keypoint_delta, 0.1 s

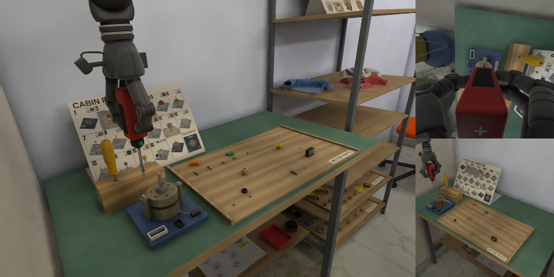R -171 182 514, -1 100 1, -63 -1 78, 35, tips 0 -32 158, 15 25 160, -15 25 160. Base. Camera 445, -3 39 92, 100 7 0

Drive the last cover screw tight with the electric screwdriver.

R494525495490500513508500490t500523489i500480491m500479491 B500500500
